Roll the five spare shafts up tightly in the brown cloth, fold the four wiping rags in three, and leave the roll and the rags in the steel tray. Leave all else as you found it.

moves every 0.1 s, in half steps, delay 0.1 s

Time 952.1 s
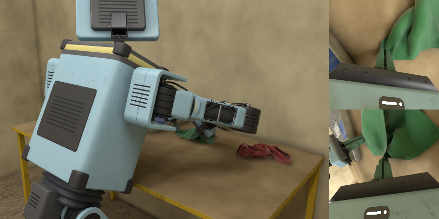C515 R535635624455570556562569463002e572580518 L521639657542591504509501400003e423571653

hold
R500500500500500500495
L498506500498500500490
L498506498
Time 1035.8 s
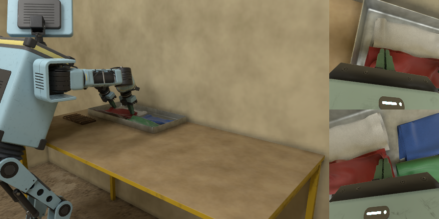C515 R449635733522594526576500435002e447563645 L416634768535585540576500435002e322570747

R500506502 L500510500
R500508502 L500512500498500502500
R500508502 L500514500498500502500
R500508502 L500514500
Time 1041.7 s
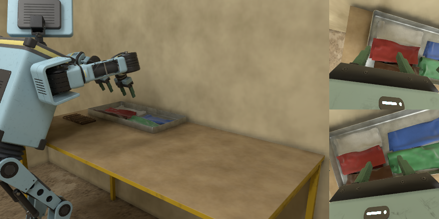C515 R446602720528590533576500435076e457542629 L406602758532588536576500435076e313552751

R485462453509500491500e512468459 L471462465507500493500e473482504
R485468449509500493507 L467470463507500495506e473486504
R486474445509500493500 L466474459507500495500
R486482441507500493506 L464478456507500495507
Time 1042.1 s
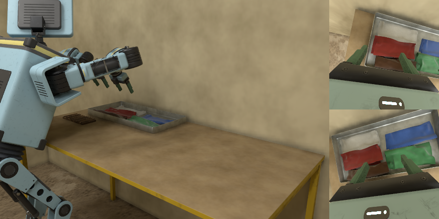C515 R442593710534585540576500435091e460535620 L399593751536584541576500435091e306548752

R485484439507500493500 L462482456507500495500
R485484439507500493506 L462484456507500495506
R485482439509500493500 L462484456507500493500
R486484441509502493505 L464482456507500493505
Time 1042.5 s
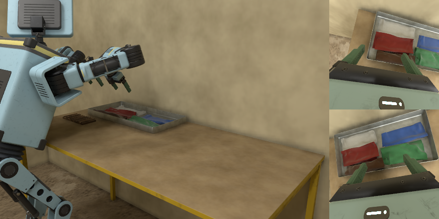C515 R439589697539580545576500435103e463533610 L391589741540579546576500435104e301546753

R486486445507502493500 L467484461507500495500
R489488454505500493500e502488470 L472486468505500497500
R492492469 L479492477504500499500
R495494479502500498500 L486496484502500498500
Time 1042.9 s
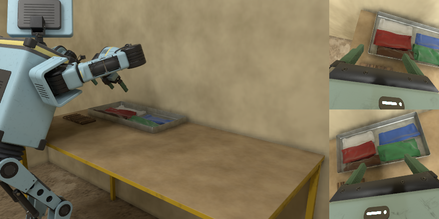C515 R436586685543575550576500435108e465531602 L384586733543575550576500434109e299545753

L495498493
hold
hold
hold
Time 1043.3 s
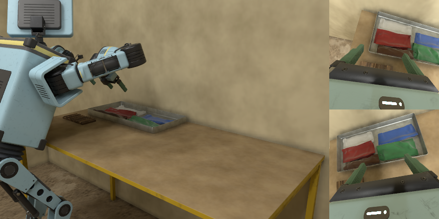C515 R436585682544574551576500435108e465531599 L382585731544574551576500434109e299544753

hold
hold
hold
hold
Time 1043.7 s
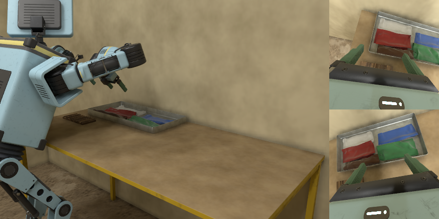C515 R436585682544574551576500435108e465531600 L382585731544574550576500434109e299544753

hold
hold
hold
hold
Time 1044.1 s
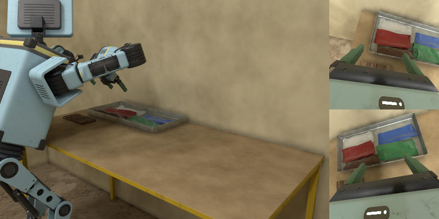C515 R436585682544574551576500435108e465531600 L382585731544574550576500434109e299544753

done
